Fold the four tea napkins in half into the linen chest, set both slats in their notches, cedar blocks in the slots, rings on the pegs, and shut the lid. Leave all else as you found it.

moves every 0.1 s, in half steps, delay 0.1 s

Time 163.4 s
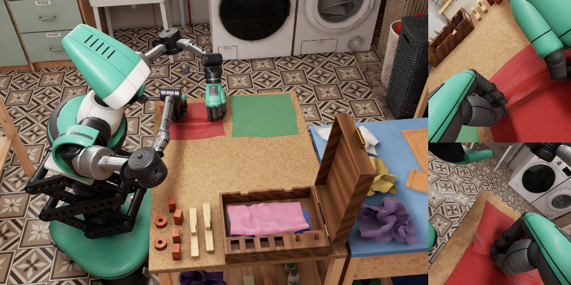C544 R451784588500600500496500600000t514537624i521546624m505547626r487547622l472549609e444738480 L488784587502600499496501600000t515459625i521445626m504449626r487453622l472451609e445755680

R498496500 L500492500i499512496
R500490500t503516494 L500488500
R500484500 L500484500
R500478500 L498480498
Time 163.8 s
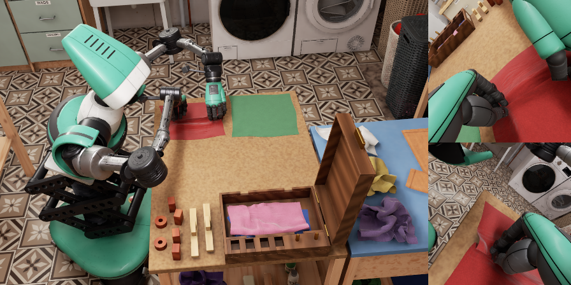C544 R451782588500600500496500600000t514539624i521545624m505548626r487547622l472549609e444737481 L488782587502600499496501600000t515459625i521446626m504449627r487453622l472451609e446754680

R498474500 L498476498
R498472500e496488501 L500472500
R500472500e494482499 L500470502
R500480500e496488503 L500480500
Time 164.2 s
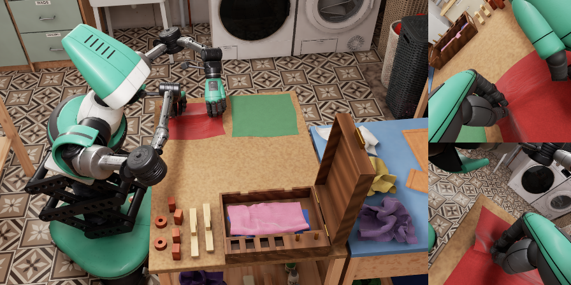C544 R451777588500600500496500600000t514539624i521545624m505548626r487547622l472549609e443734481 L488777587502600499496501600000t515459625i521446626m504449627r487453622l472451609e446752679

hold
L500498500
hold
hold
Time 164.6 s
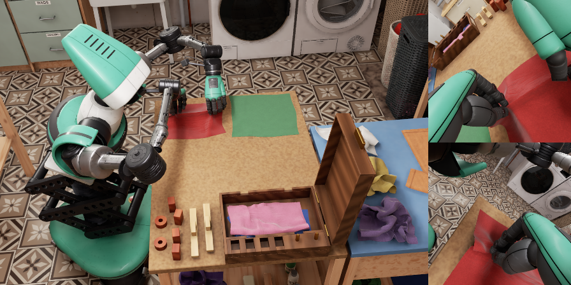C544 R451775588500600500496500600000t514539623i521545624m505548626r487547622l472549609e443734481 L488775587502600499496501600000t515459625i521446626m504449627r487453622l472451609e447752679

hold
hold
R500488498 L500490500500500498500
R500476498 L500478500
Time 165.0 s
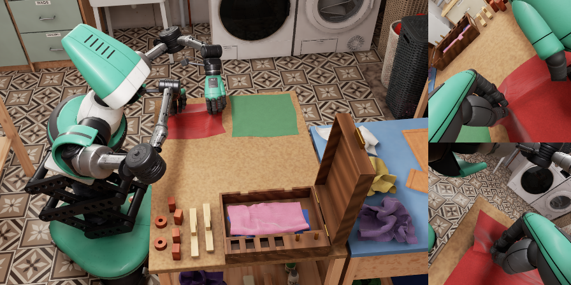C544 R451775588500600500496500600000t514539624i521545624m505548626r487547622l472549609e443734481 L488775587502600499496501600000t515459625i521446626m504449627r487453622l472451609e446752679

R500468498 L500468500502500498500
R500466500 L500466498502500498500
R500464500 L500464498
R500460498 L500460500499500496500
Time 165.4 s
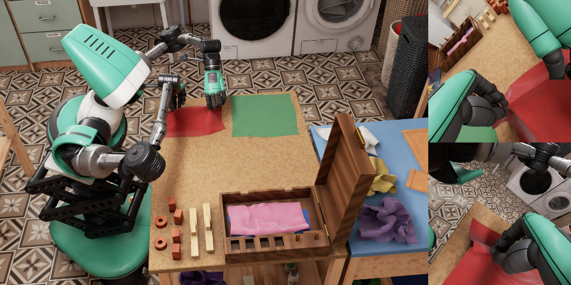C544 R451767588500600500496500600000t514539623i521545624m505548626r487547622l472549609e443732482 L488767587504600500496500600000t515459625i521446626m504449627r487453622l472451609e448750677

R502456498e492480503 L500458500501500496500
R502456498 L502454500501500496500
R508456497 L508456497501500496500
R515460493 L515462495501500496500e512482486
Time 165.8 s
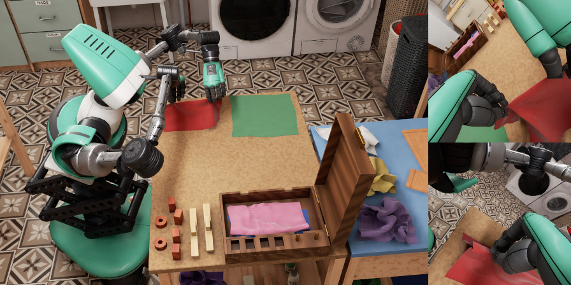C544 R452758587500600500496500600000t514539624i521545624m505548626r487547622l472549609e441729483 L489758587507600500496500600000t515459625i521446626m504449627r487453622l472451609e450747675

R528468489 L527468493501500494500e515482481
R538472485500500498500 L539472491501500494500e516480479
R544474484 L545474488501500492500e520484474
R546476484500500498500 L547478487501500492500e520486474
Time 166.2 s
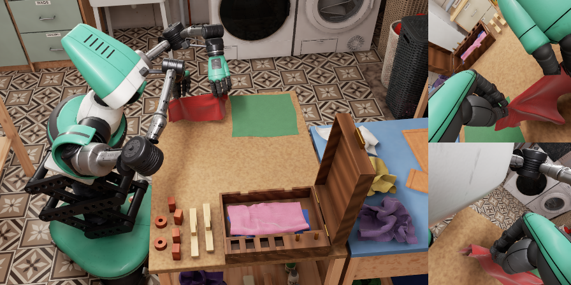C544 R459752584501600500496500600000t514539624i521545624m505548626r487547622l472549609e441728483 L496752585511599501496500600000t515459625i521446626m504449627r487453622l472451609e453743670

R548484483 L548484487501500492500e521490472
R550492483500500498500 L548492485501498494500
R554496482 L550498485499498494500
R554496482500498498500 L552500484499500494500
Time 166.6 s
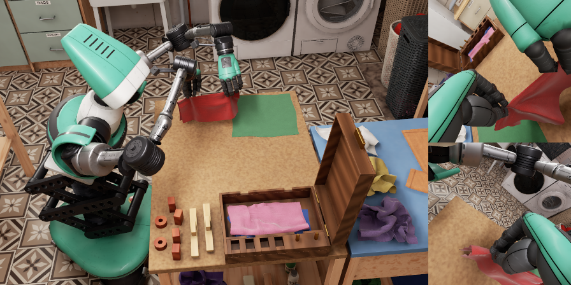C544 R468750581502600500496500600000t514539623i521545624m505548626r487547622l472549609e442729484 L506750582515599501495500600000t515459625i521446626m504449627r487453622l472451609e457742666

R552498482 L552500484501500494500
R550500483500500498500e505506507 L550500483501500494500
R550500483e503502508 L550500485501498494500e517492469
R550500485500500498500e506502511 L548500485501498494500e513490471
